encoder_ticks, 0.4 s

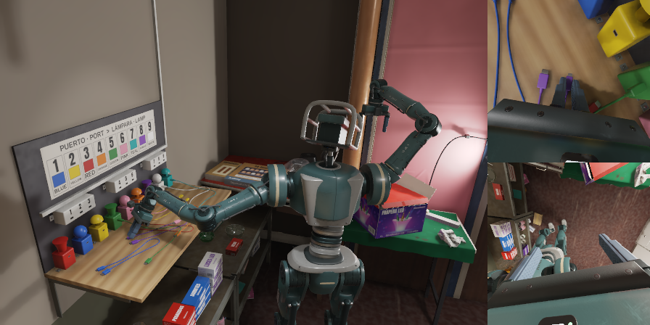R joints 2 143 34 90 -31 111 -152, 303 -286 415, 0 0 -100, 0 -100 0, 110. L joints 123 122 -105 71 36 -87 72, 41 842 18, -32 48 -82, 84 55 0, 12. Torso joints 497. Base. Camera -1227 399 827, 94 -4 -35, -4 -100 0
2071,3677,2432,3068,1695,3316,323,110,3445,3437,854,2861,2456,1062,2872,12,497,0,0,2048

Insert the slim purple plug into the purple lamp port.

2070,3677,2432,3068,1695,3315,323,110,3397,3406,975,2871,2459,982,2822,0,497,0,0,2048
